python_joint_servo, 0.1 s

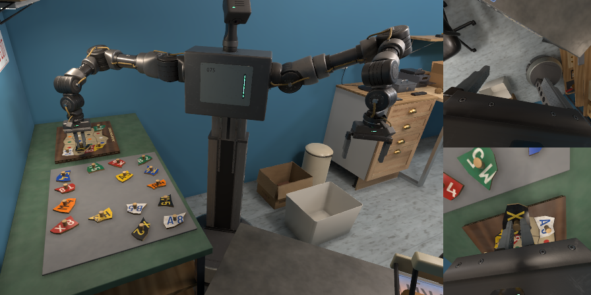R joints 84 107 -103 105 -71 -3 -123, 206 -663 79, 0 0 -100, 51 -86 0, 15. L joints -13 117 6 120 -69 19 129, 359 522 257, 0 0 -100, 0 -100 0, 110. Torso joints 795. Base. Camera 1286 156 718, -88 -12 -46, -16 99 4
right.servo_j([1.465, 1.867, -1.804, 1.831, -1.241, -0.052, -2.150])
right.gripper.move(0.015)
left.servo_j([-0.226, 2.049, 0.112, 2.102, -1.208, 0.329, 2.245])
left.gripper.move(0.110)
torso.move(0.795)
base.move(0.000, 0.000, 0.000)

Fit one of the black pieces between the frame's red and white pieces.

right.servo_j([1.420, 1.895, -1.816, 1.719, -1.183, -0.007, -2.486])
right.gripper.move(0.010)
left.servo_j([-0.227, 2.049, 0.113, 2.102, -1.208, 0.329, 2.246])
